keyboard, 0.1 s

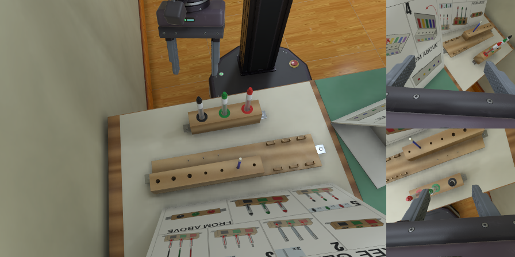R -42 433 326, -4 94 -34, -99 0 11, 66. L 434 427 382, -61 51 -61, -79 -33 52, 110. Base. Camera 1426, -10 91 41, 99 11 0

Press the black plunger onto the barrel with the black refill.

R> r8 w2 z24
